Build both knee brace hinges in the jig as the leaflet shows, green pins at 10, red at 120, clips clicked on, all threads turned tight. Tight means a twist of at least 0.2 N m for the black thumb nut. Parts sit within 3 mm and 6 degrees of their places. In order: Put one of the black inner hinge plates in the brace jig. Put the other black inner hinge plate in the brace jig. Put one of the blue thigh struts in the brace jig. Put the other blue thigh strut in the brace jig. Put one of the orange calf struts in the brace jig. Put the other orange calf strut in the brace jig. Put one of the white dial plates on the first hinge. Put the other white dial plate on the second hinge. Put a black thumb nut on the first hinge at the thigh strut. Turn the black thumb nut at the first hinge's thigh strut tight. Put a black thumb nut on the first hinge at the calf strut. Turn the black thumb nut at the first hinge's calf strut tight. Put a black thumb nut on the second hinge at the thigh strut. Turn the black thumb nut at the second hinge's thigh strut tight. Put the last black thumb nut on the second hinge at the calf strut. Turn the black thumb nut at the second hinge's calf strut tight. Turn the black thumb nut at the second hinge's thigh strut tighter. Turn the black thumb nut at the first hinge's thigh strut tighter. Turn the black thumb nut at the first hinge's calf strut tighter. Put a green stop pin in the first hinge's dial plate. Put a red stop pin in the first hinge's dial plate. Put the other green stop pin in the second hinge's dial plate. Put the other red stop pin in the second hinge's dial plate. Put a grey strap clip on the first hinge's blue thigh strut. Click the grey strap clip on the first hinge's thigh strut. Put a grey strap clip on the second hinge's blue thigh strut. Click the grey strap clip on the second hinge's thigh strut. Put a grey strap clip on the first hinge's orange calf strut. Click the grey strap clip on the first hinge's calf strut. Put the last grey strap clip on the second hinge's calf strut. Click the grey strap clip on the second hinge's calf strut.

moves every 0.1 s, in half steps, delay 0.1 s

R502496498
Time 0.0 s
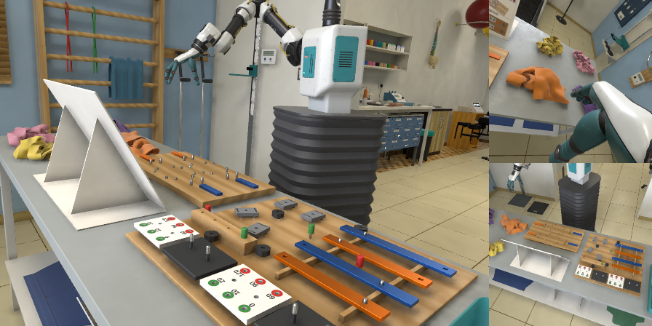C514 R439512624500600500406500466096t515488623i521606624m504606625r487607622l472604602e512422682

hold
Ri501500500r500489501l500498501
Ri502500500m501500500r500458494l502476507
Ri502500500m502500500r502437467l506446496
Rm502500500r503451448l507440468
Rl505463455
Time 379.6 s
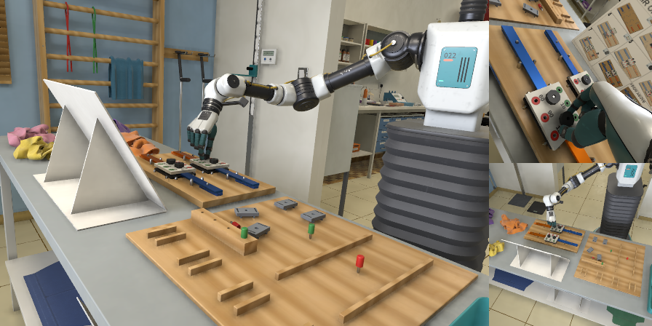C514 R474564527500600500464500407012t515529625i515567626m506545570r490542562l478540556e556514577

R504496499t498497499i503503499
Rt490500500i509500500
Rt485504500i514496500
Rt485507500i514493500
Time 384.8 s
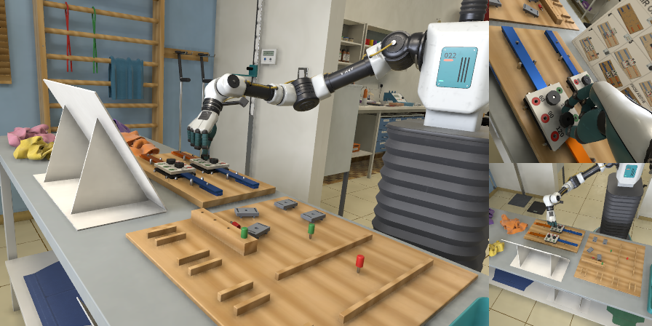C514 R474564527500600500464500407006t505533625i525563625m506545570r490542562l478540556e556514577

Rt513511496i494490496
Ri495488496
Rt510514496
Rt505500500i498500500
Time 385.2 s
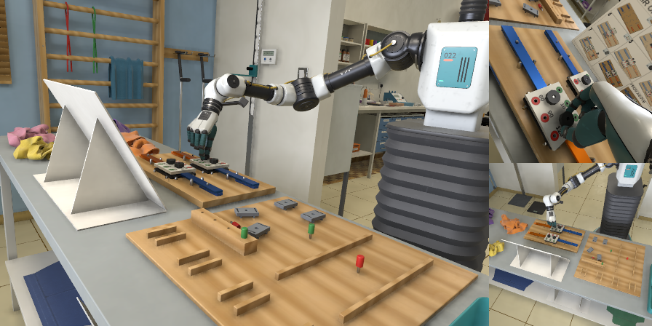C514 R473564527500600500464500407011t515530625i516566625m506545570r490542562l478540556e556514577

Rt503498500i499502500
Rt501496499i499504500
Rt498497499i501503499
Rt491499500i507501500
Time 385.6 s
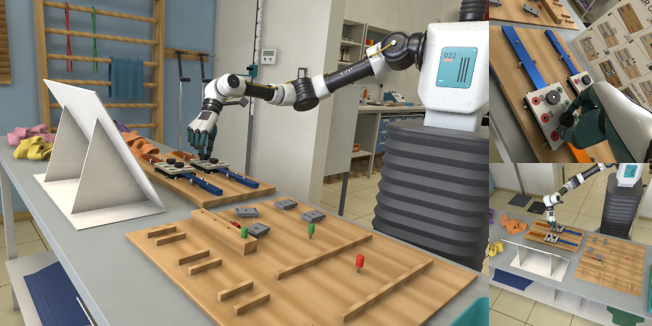C514 R474564527500600500464500407015t517527624i515569625m506545570r490542562l478540556e556514577

Rt485503500i513497500
Rt485507500i515493500
Rt491508500i509492500
Rt501510500i501491499
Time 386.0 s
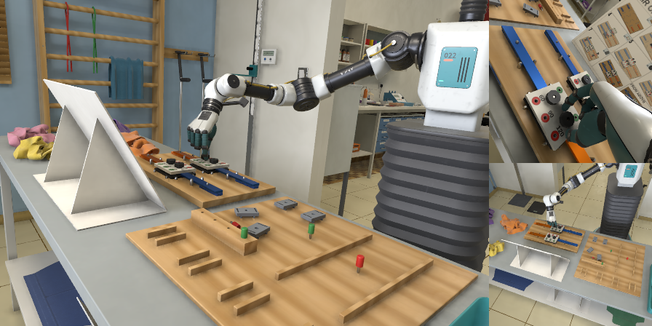C514 R474564527500600500464500407010t501530624i530565625m506545570r490542562l478540556e556514577

Rt508512499i494488498
Rt510512498i493488496
Rt510507499i494491497
Rt511507499
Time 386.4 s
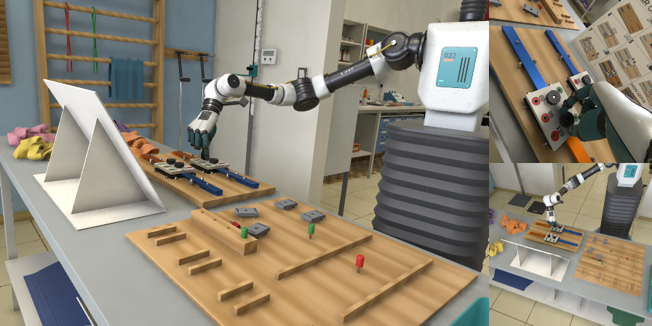C514 R474564527500600500464500407001t502537624i529560625m506545570r490542562l478540556e556514577

Rt511507498i494492496
Rt511508497i494491496
Rt511509497i493491496
Rt512510496i494490496
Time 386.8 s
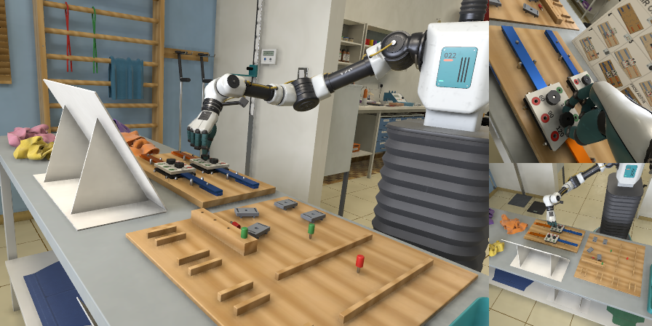C514 R474564527500600500464500407006t507533624i524563625m506545570r490542562l478540556e556514577

R504496501i494489496
Rt509513496
Rt507513496i498488497
Rt503498500i499502500
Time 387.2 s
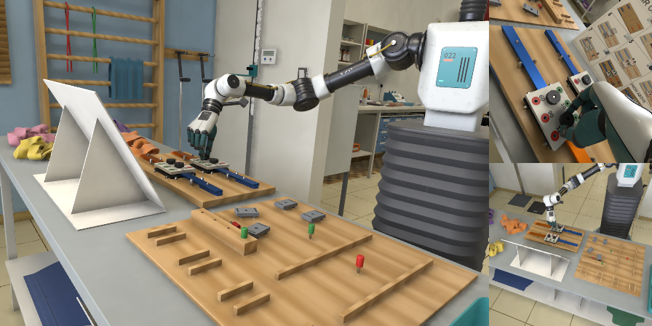C514 R474564527500600500464500407010t515531624i516565625m506545570r490542562l478540556e556514577

Rt502495500i499505500
Rt500495500
Rt494497500i505502500
Rt487502500i511498500
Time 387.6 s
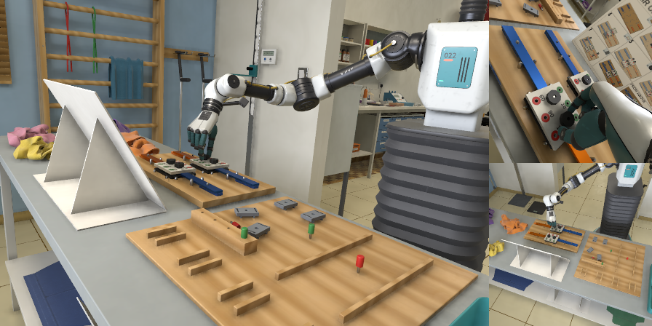C514 R474564527500600500464500407016t517526624i515570625m506545570r490542562l478540556e556514577

Rt484506500i515494500
Rt488508500i511493500
Rt497509499i504492499
Rt505511499i497489498
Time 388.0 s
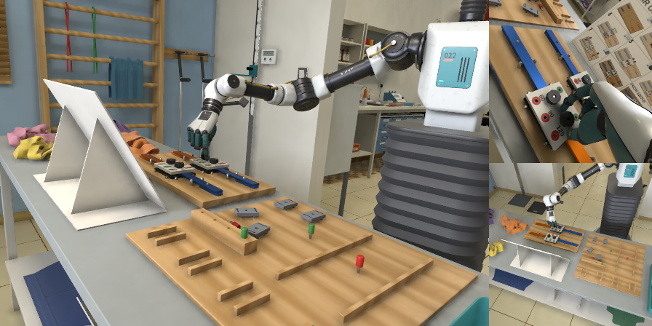C514 R474564527500600500464500407008t500532625i531564625m506545570r490542562l478540556e556514577

Rt509513498i493488497
Rt510507500i494491498
Rt510507499
Rt511507499i495492497
